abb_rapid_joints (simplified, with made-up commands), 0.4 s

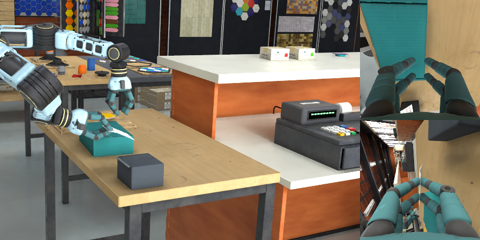R joints 60 73 -111 141 -33 -76 -72, 440 -233 120, 95 -4 -31, -31 2 -95, 0, tips 19 -5 131, 19 6 131, -19 4 130, -19 -7 130. L joints 92 -4 -103 47 98 -80 -135, 573 -24 128, 6 0 -100, 99 -9 6, 17, tips 19 16 131, 19 -17 131, -19 -16 131, -19 17 131. Torso joints 772. Base. Camera -172 -1875 581, 46 85 -24, 88 -47 4
T_ROB_R: MoveAbsJ [59.6,72.6,-110.8,140.7,-33.1,-76.2,-71.6], v10, fine, tool0;
T_ROB_R: g_MoveTo 0.0;
T_ROB_R: Set_thumb [18.6,-5.0,130.6];
T_ROB_R: Set_index [18.6,5.7,130.8];
T_ROB_R: Set_middle [-18.6,4.3,130.4];
T_ROB_R: Set_ring [-18.6,-6.5,129.9];
T_ROB_L: MoveAbsJ [92.1,-3.8,-102.7,46.7,98.0,-79.8,-135.2], v10, fine, tool0;
T_ROB_L: g_MoveTo 16.6;
T_ROB_L: Set_thumb [18.7,16.3,130.8];
T_ROB_L: Set_index [18.6,-16.5,131.4];
T_ROB_L: Set_middle [-18.6,-16.0,131.0];
T_ROB_L: Set_ring [-18.6,16.6,131.0];
Set_torso [771.5];
Set_base [0.0,0.0,0.0];

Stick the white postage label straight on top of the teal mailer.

T_ROB_R: MoveAbsJ [58.6,43.3,-101.4,131.8,-16.4,-93.5,-80.0], v300, fine, tool0;
T_ROB_R: g_MoveTo 0.5;
T_ROB_R: Set_thumb [18.6,10.5,122.4];
T_ROB_R: Set_index [18.6,-16.1,118.0];
T_ROB_R: Set_middle [-18.6,-16.7,117.8];
T_ROB_R: Set_ring [-18.6,12.9,118.4];
T_ROB_L: MoveAbsJ [92.1,-3.7,-102.7,46.9,98.1,-79.8,-135.1], v10, fine, tool0;
T_ROB_L: Set_thumb [18.7,16.5,130.9];
T_ROB_L: Set_index [18.6,-16.9,131.5];
T_ROB_L: Set_middle [-18.6,-17.0,131.5];
T_ROB_L: Set_ring [-18.6,17.0,131.1];
Set_base [0.1,0.1,0.0];
